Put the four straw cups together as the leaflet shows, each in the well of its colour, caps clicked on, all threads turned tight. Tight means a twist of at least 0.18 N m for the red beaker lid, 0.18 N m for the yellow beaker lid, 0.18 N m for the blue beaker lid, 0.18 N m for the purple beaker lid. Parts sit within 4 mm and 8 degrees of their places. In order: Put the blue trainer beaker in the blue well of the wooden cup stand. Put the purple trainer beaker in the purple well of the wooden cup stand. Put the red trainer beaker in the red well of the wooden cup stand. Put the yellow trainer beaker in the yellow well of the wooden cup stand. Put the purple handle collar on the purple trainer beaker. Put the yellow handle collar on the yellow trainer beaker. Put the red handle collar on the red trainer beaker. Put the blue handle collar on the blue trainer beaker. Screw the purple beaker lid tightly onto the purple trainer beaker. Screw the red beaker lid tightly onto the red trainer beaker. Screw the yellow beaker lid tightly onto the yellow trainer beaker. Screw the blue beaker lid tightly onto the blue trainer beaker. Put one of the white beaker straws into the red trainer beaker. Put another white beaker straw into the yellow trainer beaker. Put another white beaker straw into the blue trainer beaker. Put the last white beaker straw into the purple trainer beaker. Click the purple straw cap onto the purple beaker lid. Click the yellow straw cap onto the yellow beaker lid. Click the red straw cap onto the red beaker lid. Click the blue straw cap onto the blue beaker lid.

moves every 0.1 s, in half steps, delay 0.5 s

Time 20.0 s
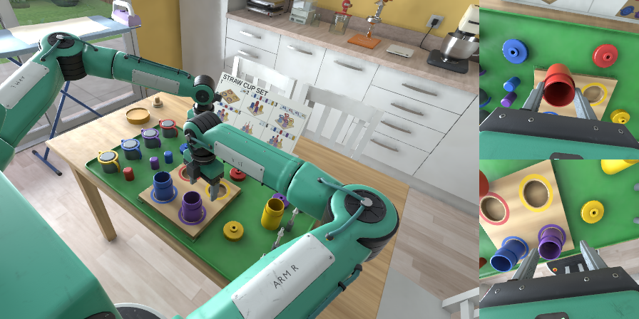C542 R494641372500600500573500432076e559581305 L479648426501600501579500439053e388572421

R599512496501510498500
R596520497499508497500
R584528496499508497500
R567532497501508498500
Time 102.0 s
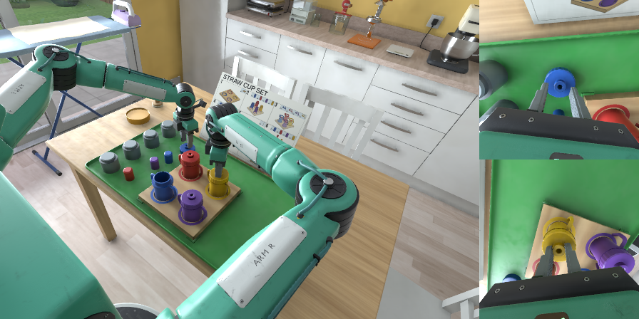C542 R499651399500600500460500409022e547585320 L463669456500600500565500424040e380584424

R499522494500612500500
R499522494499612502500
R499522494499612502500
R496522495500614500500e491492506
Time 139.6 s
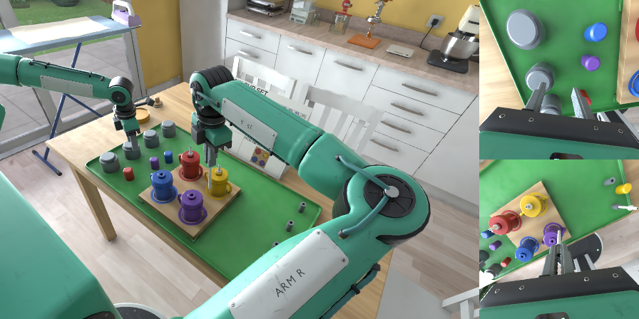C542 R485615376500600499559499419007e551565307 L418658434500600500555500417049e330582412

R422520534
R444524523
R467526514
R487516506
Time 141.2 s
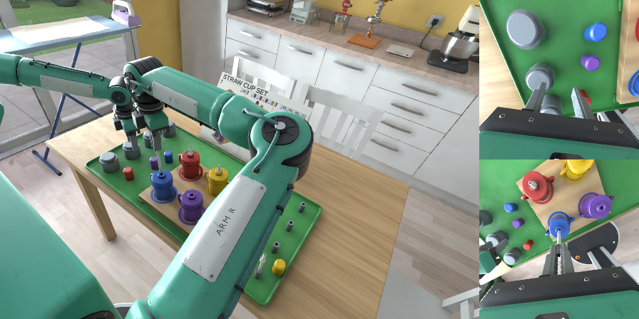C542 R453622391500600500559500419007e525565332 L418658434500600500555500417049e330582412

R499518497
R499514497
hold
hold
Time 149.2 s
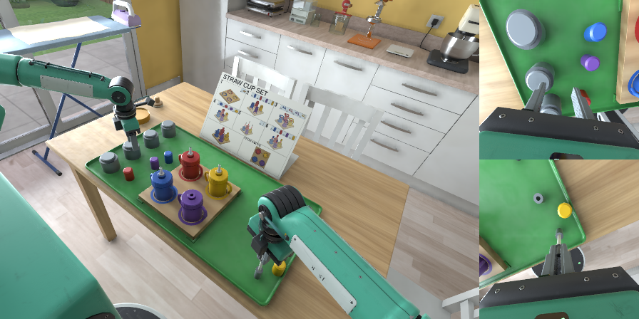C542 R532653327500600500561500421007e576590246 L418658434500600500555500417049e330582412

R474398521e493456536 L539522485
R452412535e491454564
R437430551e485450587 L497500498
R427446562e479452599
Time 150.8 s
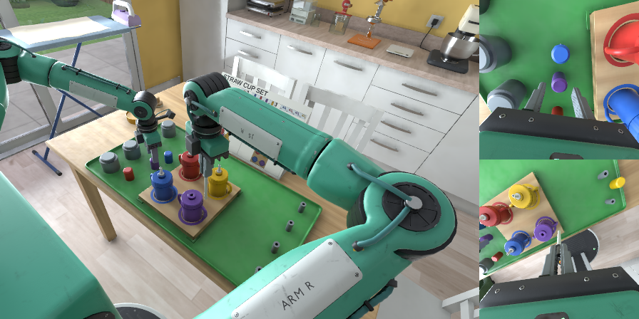C542 R488616366500600499561499421007e554562302 L436666428500600500555500417049e349580420

hold
hold
hold
hold
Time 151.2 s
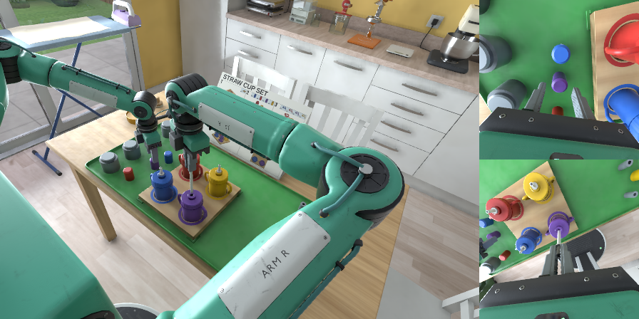C542 R480622373500600500561500421007e549564310 L436666428500600500555500417049e349580420

L501498498
R502498497
hold
hold
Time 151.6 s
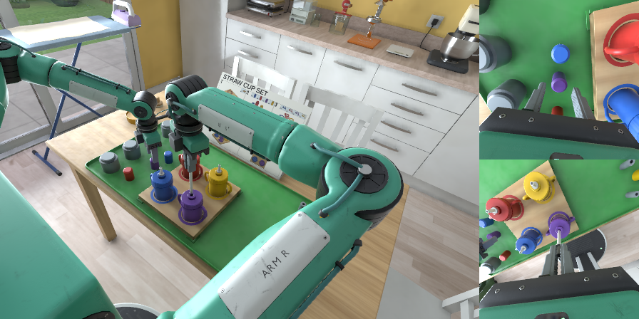C542 R480622372500600500561500421007e549564310 L436665428500600500555500417049e349580420

hold
R501504496 L501520498
R500510493 L502538497
R502516494 L502534497
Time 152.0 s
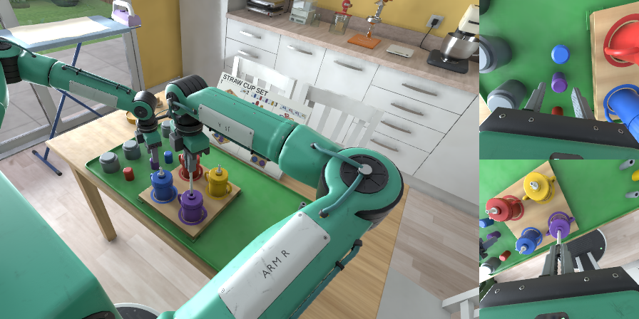C542 R480622372500600500561500421007e549564310 L436665428500600500555500417049e349580420

R502518497 L501518498
R499512497
hold
L499498497
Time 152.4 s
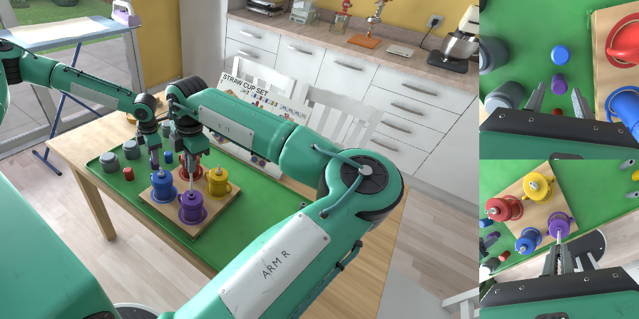C542 R480623372500600500562500421007e550565310 L437670428500600500555500417049e350582421

hold
R501504498
R501534498
R501568496
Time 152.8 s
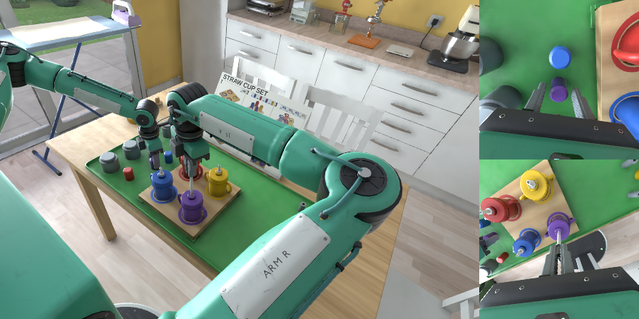C542 R480626372500600500561500421007e550566310 L437673428500600500555500417049e350583421

R501588496e503542514
R501590498
R499564497
R501530496
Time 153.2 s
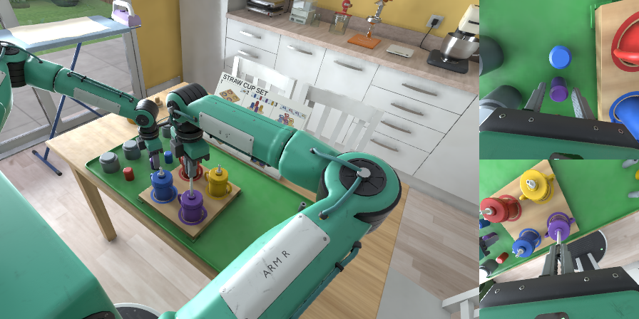C542 R480629372500600500561500421007e550568311 L437673428500600500555500417049e350583421

hold
R499502497
R501502498498500499517 L500498500500500500468
hold
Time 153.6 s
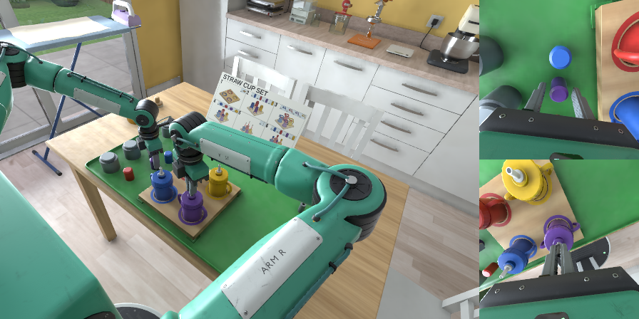C542 R480647372500600500561500421007e551577314 L437673428500600500555500417049e350584421

hold
hold
R501482496 L502486494e507488500
R499460497 L506464492
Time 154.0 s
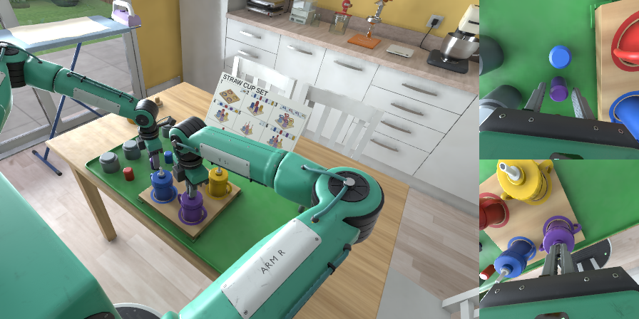C542 R480648372500600500561500421010e551577314 L437673428500600500555500417046e350584421

R503436495 L513440480
R511418491 L524424463
R533432476 L535422451
R564474458e542492437 L545426443e542460499
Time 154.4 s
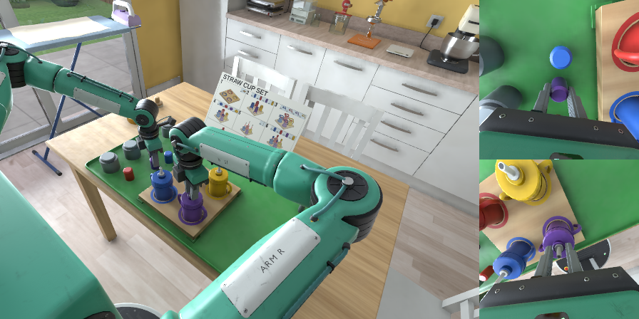C542 R480646372500600499561499421024e551577314 L437671428500600500555500417031e350582421

R584508446500498500524e555510421 L551434435e550458500
R589522442e556522417 L554440430e556462499
R586528444e550528418 L551448431e559464498
R584532446e545530415 L552450429e565466496
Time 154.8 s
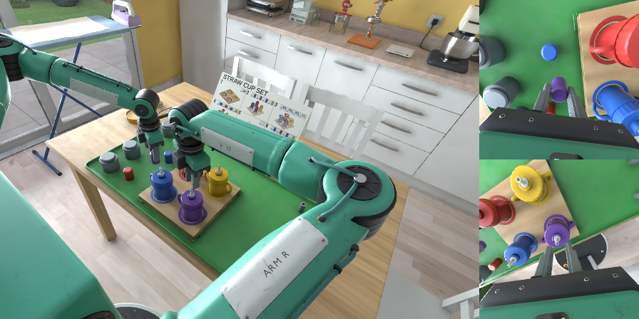C542 R484632370500600500561500421024e553570308 L442657421500600500556500417031e352576420

R582532446500500500500e538530415 L556454427e568468495
R582534446e533532414 L557460425e573468491
R583538447500498500500e528532415 L558464424e578468487
R581540448e522532416 L557470422e580474484
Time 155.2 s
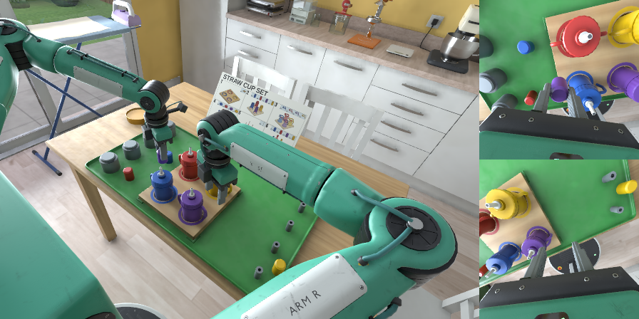C542 R503636358500600500562500422048e565574290 L453644407500600500556500417031e364567419

R579542447e517532417 L556476424e580478481
R577544450 L553486432e575484481
R572548454 L543500442
R564550458 L528514461
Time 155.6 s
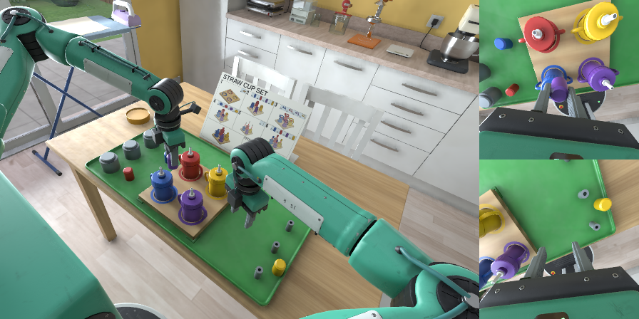C542 R524646345499600500563501422048e573580270 L468634389500600500556500417031e379559417

R550548468498498499500 L514518478
R531540480
R515528488
R503512495 L496498499
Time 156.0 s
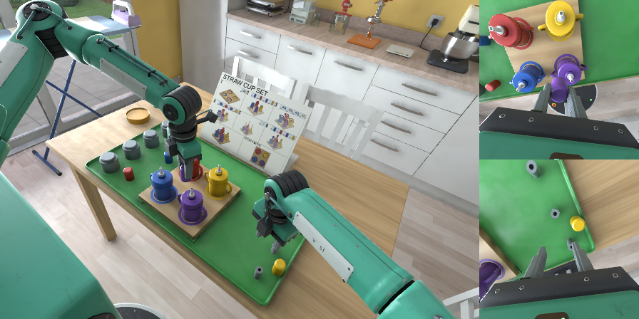C542 R541656335499600500563501422048e576587252 L479633375500600500556500417031e396555413

hold
hold
hold
hold
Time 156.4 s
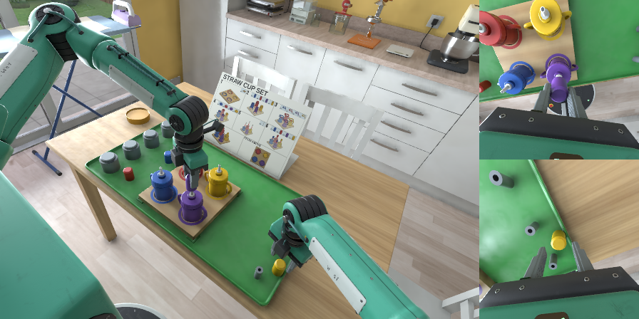C542 R547664331499600500564500423048e576592245 L480635373500600500556500417031e399556413

R497496501
R495496504 L496498502
hold
L496500502
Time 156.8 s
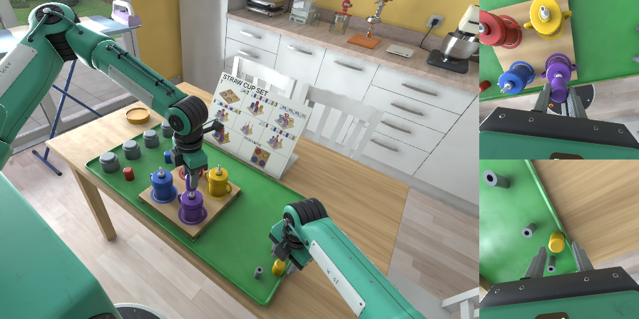C542 R547665331499600500564500423048e576593244 L480635373500600500556500417031e399556413

hold
hold
R496522499 L500530500491500513500
R494542501 L505558503483500525500
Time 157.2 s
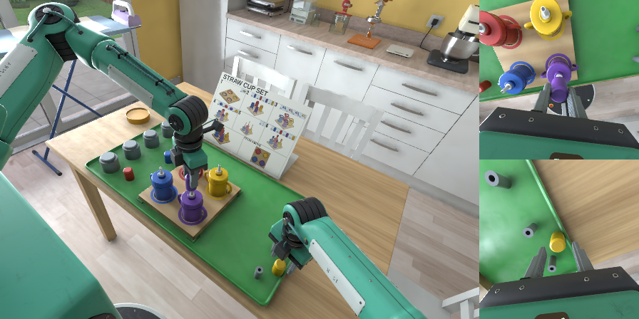C542 R547664331500600500564500423048e576592245 L480635373500600500555500417031e399556413

R498536503e501510513 L508546506484500523500
R497520501e502502508 L505516503490500515500e531518497
R497504498501500498500
L493496496
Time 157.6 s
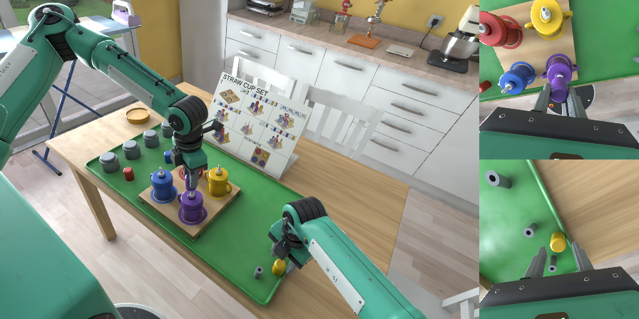C542 R546666331500600500564500423048e576593246 L480637373496600497556500417031e401558413

L489498495
L489502495502500497500
R497498501 L492514497512500482500
L496522499520500470500
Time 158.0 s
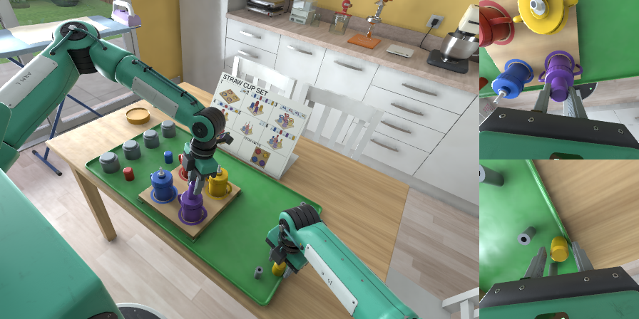C542 R546672332500600500564500423048e577594247 L482644374484598489556500417031e408563414

L495518497514500478500
L496516499506500492500
hold
L497512501
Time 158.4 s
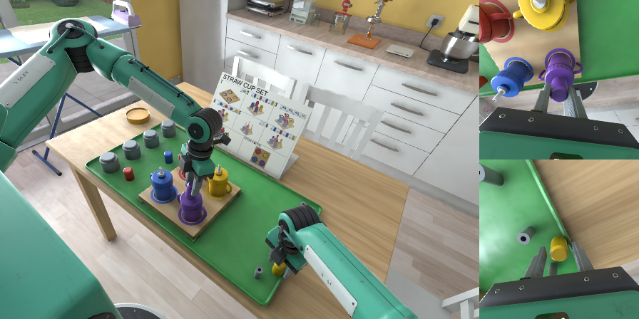C542 R546672332500600500564500423048e577595247 L481646374493600496556500417031e405562414

L497504501
L496494499
L496492499
hold
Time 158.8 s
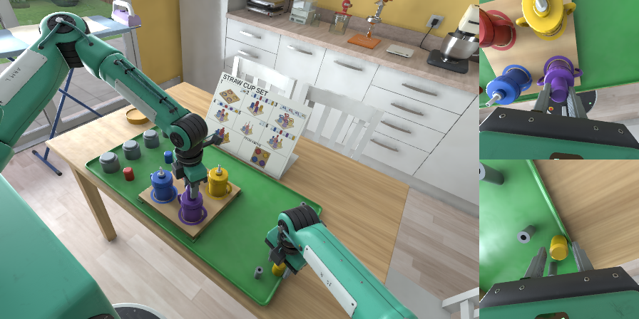C542 R546672332500600500564500423048e577595247 L480646373500600501556500417031e403561414

hold
hold
L498498499
hold
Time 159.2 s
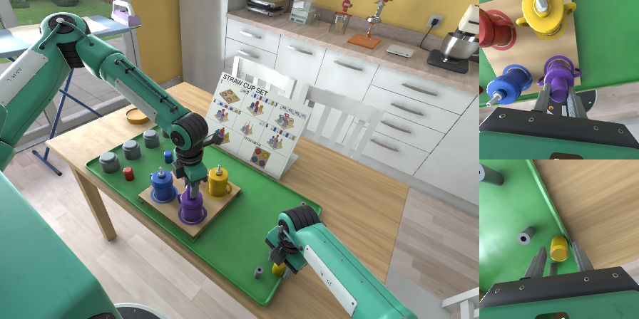C542 R546672332500600500564500423048e577595247 L480646373500600500555500417031e402561414

R498500499
hold
hold
hold
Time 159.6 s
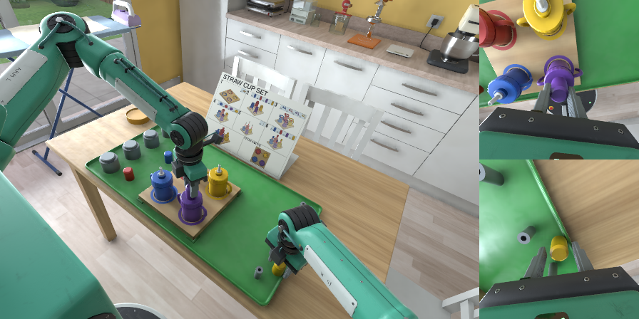C542 R546672332500600500564500423048e577595247 L480645373500600500555500417031e402560414

L498502499
R498498499500500500468 L498506499500500500518
L497504501
hold
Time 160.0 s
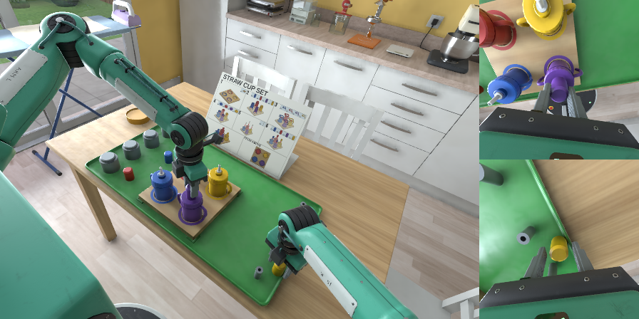C542 R546672332500600500564500423048e577595247 L480645373500600500555500417031e402560414

hold
R497494501 L497496498
R495474504 L497474498e493486496
R489452512 L494450501e482476495
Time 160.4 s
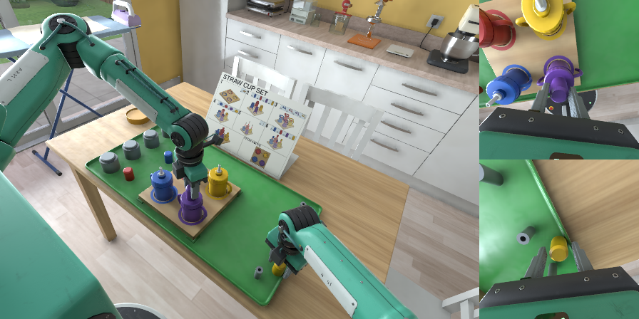C542 R546672332500600500564500423031e577595247 L480646373500600500555500417049e403561414

R477434528 L478432512e461472498
R464424546 L456426526500498500500e436474503
R457426558 L434444540e414486510
R452434564 L419470549500498500500e401502515
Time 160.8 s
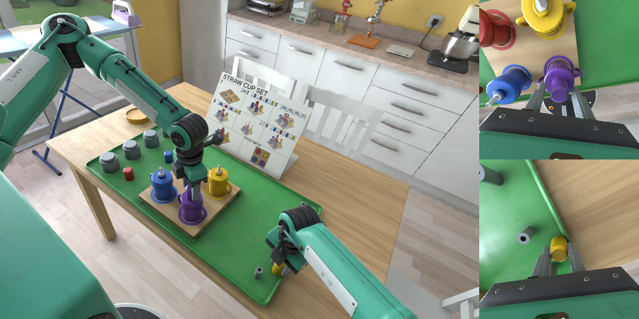C542 R546669332500600500563500423031e577594247 L480643373500600500555500417049e402560414

R449442569 L411492554e396514515
R448448571 L411506554500498500500e398524512
R447452573 L412516552e398532509
R447456573 L413524550e404536503
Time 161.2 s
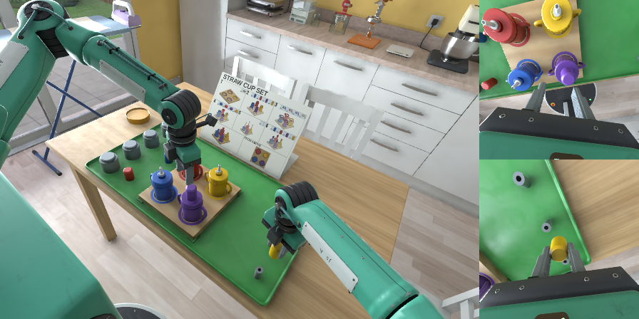C542 R540655341500600500564500423031e576587257 L472630379500600500556500417049e388554414

R447460573 L416532550502498501500e406542500
R446462574 L419538549e411546496
R444466576 L421544546499498502500e416548492
R444470576 L425550544e421550488
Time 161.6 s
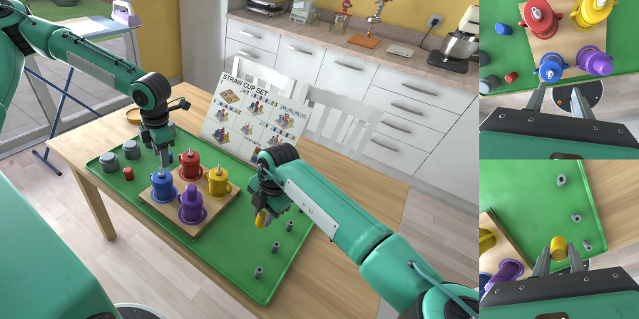C542 R527642359500600499564500423031e572580275 L450632392501600500557499418049e365559416

R446474577 L432560541502498501500e434548487
R446478577 L439566537
R447486573 L449570529502498501500
R452496564 L462572520
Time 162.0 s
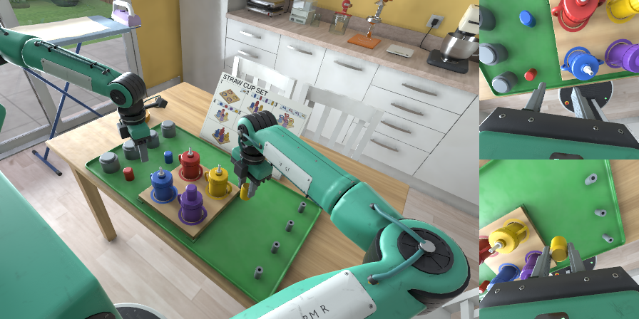C542 R516635374500600499564500423031e564576294 L434640402500600499558499419049e343569415

R466508547 L481560511500498500500
R481518528503500499500 L492544504e495532504
R492514512 L498524499
hold
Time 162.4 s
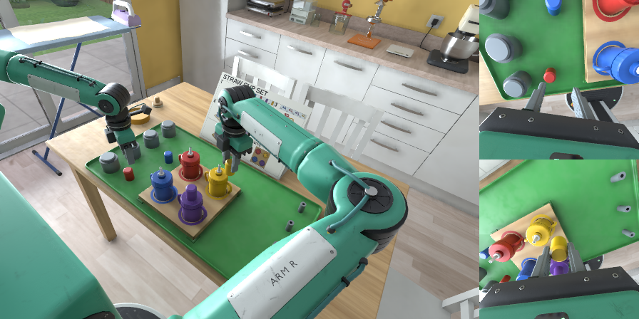C542 R504631391500600499564499423031e552574312 L420655410500600500559500419049e330580412

hold
hold
hold
L499498497
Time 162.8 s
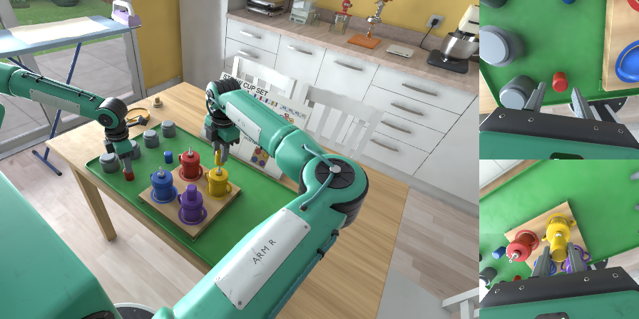C542 R499634399500600500564500423031e546576319 L417666412500600499560500420049e328586412

L501498496
R503498495
L502496497
hold
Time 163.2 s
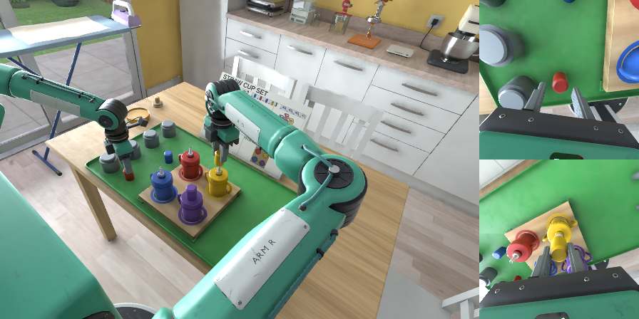C542 R498634399500600500564500423031e546576319 L417665412500600500560500420049e328586412

hold
hold
R494534494511500488500 L502520497
R491564492518500476500e499502502 L503540495
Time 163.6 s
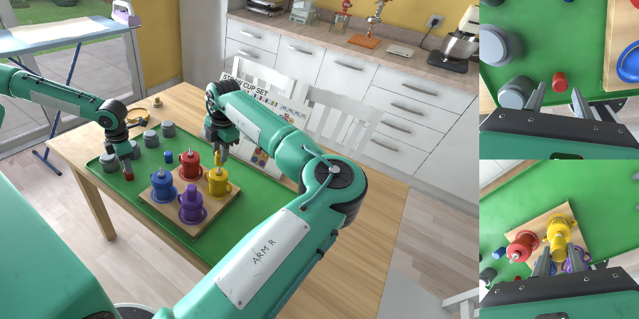C542 R499634399500600500564500423031e546576319 L418665411500600500560500420049e328586412

R489546491517500478500e496496502 L502536497
R491512492513500487500e493488503 L501518498
R497500493506500494500e497494501 L499506497
R504498498
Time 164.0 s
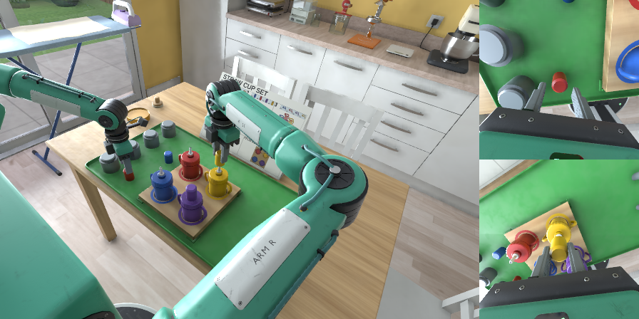C542 R498637399504600503564500423031e547576319 L418667411500600500560500420049e328587412

R509500504
R511502505498500503500
R506512502486500517500
R501522498477500528500
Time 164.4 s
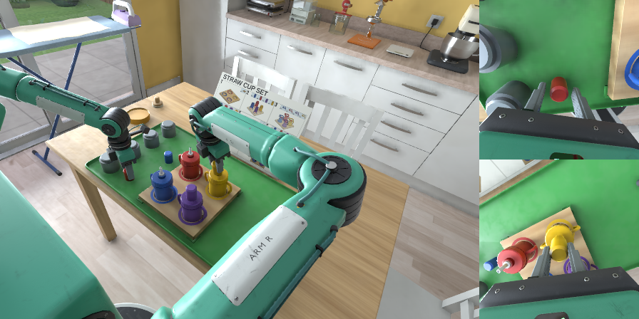C542 R497643397515598513564500423031e546574319 L418673411500600500560500420049e330588413

R501520498484500521500
R499516497494500508500
hold
R499512497
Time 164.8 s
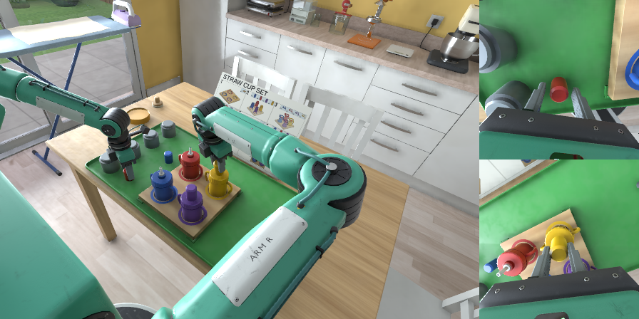C542 R498645398509599507563500423031e547577319 L418673411500600500560500420049e330588413

R499504497
R499494497
R499492497
L501496496
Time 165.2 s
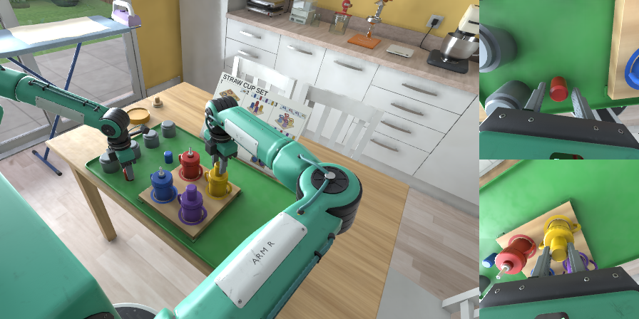C542 R498646399500600500563500423031e547581320 L418673411500600500560500420049e330588413

hold
hold
hold
R501502496
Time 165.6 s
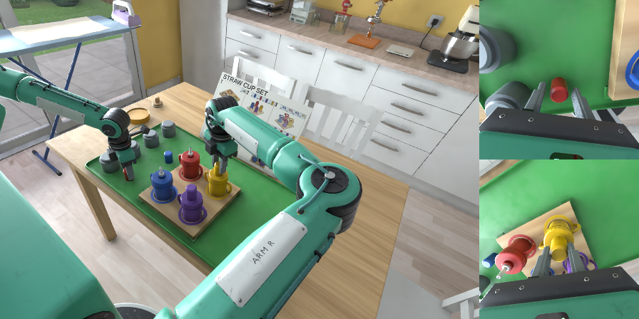C542 R498645399500600500563500423031e547581320 L418673412500600500560500420049e330588413

R501506496500500500517 L501498498500500500468
hold
hold
hold
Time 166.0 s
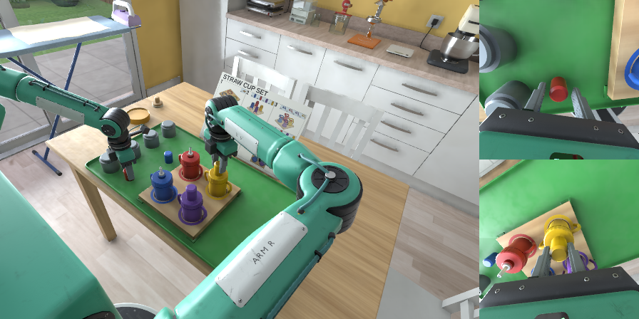C542 R498645399500600500563500423031e547581320 L418673411500600500560500420049e330588413

R499494497 L501494498
R499474497 L513476499
R501448498 L526454501
R508420491 L548436503
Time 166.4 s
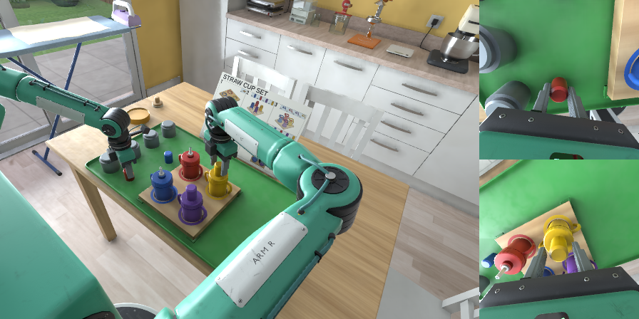C542 R498646398500600500563500423048e547581320 L418673411500600499560500420031e330588414

R519408482 L569426505e560458521
R545422465 L578424506e575454521
R566448448 L582426507e577456518
R577472439 L585430509
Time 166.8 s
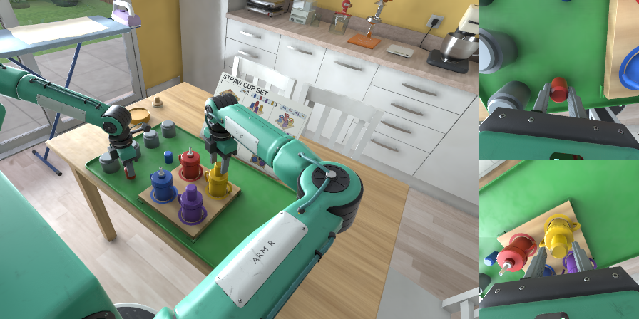C542 R499638398500600500564500423048e547578319 L422666412500600499560500420031e332586414

R582494435e549498427 L587434510
R582510435 L588438508
R582518435 L589440507
R576524440 L587450507
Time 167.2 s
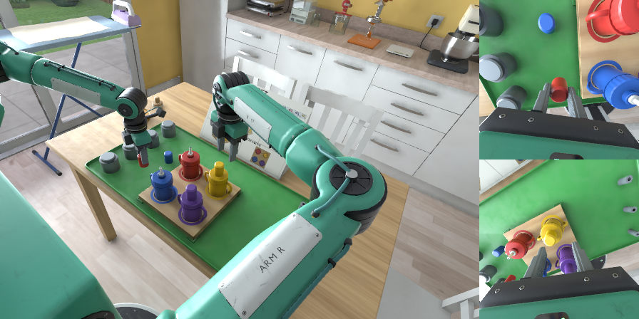C542 R510624390500600500564500423048e552571310 L440650414500600499560500420031e347577418

R567528446 L581462508e580480498
R549528458 L560486507e564488497
R534524470 L540506505
R517512485 L518510502
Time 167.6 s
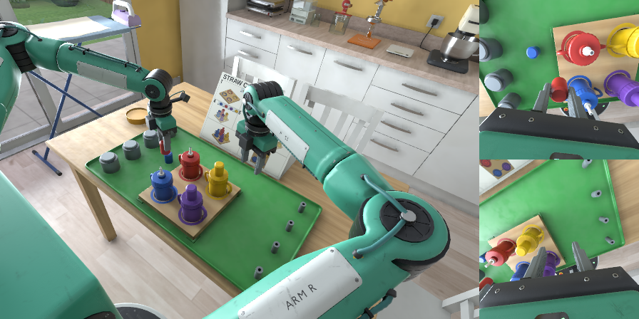C542 R528626376500600500564500423048e564572293 L460636417500600499560500420031e365569420

R502502497
R496498499
L498498499
hold
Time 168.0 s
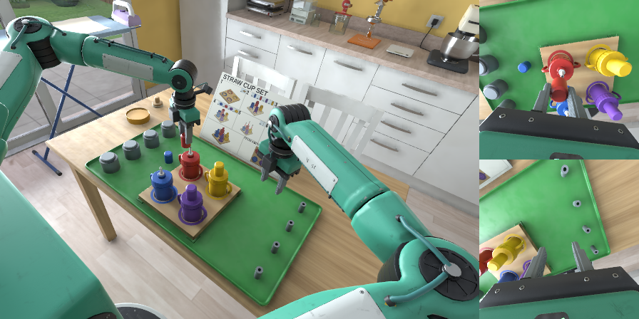C542 R538632369500600500564500423048e569577281 L472634418499600500560500420031e379567420

hold
hold
R497498501
hold
